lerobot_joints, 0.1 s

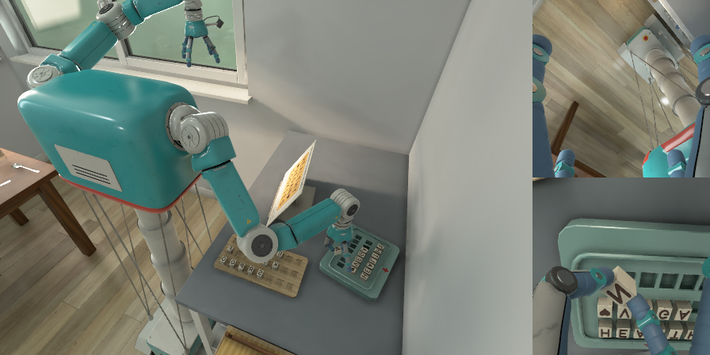R joints -20 31 40 94 33 -95 19, 151 -659 83, -1 -7 -100, 55 -83 6, 20, tips 0 -17 123, 91 0 113, 0 16 123, -94 0 110. L joints 113 23 -63 70 -71 107 -14, 418 -16 568, 0 0 -100, 0 -100 0, 126, tips 0 73 123, 73 0 123, 0 -73 123, -73 0 123. Torso joints 674. Base. Camera -476 -656 894, 70 30 -65, 39 -92 0
{"right_j1.pos": -19.7, "right_j2.pos": 30.6, "right_j3.pos": 40.2, "right_j4.pos": 93.5, "right_j5.pos": 32.7, "right_j6.pos": -94.7, "right_j7.pos": 18.9, "right_grip.pos": 16, "right_thumb_x.pos": 0.0, "right_thumb_y.pos": -17.2, "right_thumb_z.pos": 123.1, "right_index_x.pos": 91.2, "right_index_y.pos": 0.0, "right_index_z.pos": 112.9, "right_middle_x.pos": 0.0, "right_middle_y.pos": 15.9, "right_middle_z.pos": 123.2, "right_ring_x.pos": -94.5, "right_ring_y.pos": 0.0, "right_ring_z.pos": 110.2, "left_j1.pos": 112.6, "left_j2.pos": 23.1, "left_j3.pos": -63.1, "left_j4.pos": 69.5, "left_j5.pos": -71.1, "left_j6.pos": 107.2, "left_j7.pos": -14.5, "left_grip.pos": 100, "left_thumb_x.pos": 0.0, "left_thumb_y.pos": 72.7, "left_thumb_z.pos": 123.1, "left_index_x.pos": 72.8, "left_index_y.pos": 0.0, "left_index_z.pos": 123.1, "left_middle_x.pos": 0.0, "left_middle_y.pos": -72.8, "left_middle_z.pos": 123.1, "left_ring_x.pos": -72.8, "left_ring_y.pos": 0.0, "left_ring_z.pos": 123.1, "t1.pos": 673.9, "forward.pos": 0.0, "left.pos": 0.0, "turn_left.pos": 0.0}

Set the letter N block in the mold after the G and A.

{"right_j1.pos": -14.2, "right_j2.pos": 32.3, "right_j3.pos": 41.1, "right_j4.pos": 87.0, "right_j5.pos": 29.5, "right_j6.pos": -94.5, "right_j7.pos": 25.2, "right_grip.pos": 12, "right_thumb_x.pos": 0.0, "right_thumb_y.pos": -15.6, "right_thumb_z.pos": 122.5, "right_index_x.pos": 93.7, "right_index_y.pos": 0.0, "right_index_z.pos": 110.7, "right_middle_x.pos": 0.0, "right_middle_y.pos": 13.9, "right_middle_z.pos": 122.2, "right_ring_x.pos": -94.9, "right_ring_y.pos": 0.0, "right_ring_z.pos": 109.8, "left_j1.pos": 112.6, "left_j2.pos": 23.1, "left_j3.pos": -63.1, "left_j4.pos": 69.5, "left_j5.pos": -71.1, "left_j6.pos": 107.2, "left_j7.pos": -14.5, "left_grip.pos": 100, "left_thumb_x.pos": 0.0, "left_thumb_y.pos": 72.7, "left_thumb_z.pos": 123.1, "left_index_x.pos": 72.8, "left_index_y.pos": 0.0, "left_index_z.pos": 123.1, "left_middle_x.pos": 0.0, "left_middle_y.pos": -72.8, "left_middle_z.pos": 123.1, "left_ring_x.pos": -72.8, "left_ring_y.pos": 0.0, "left_ring_z.pos": 123.1, "t1.pos": 673.9, "forward.pos": 0.1, "left.pos": -0.1, "turn_left.pos": 0.0}
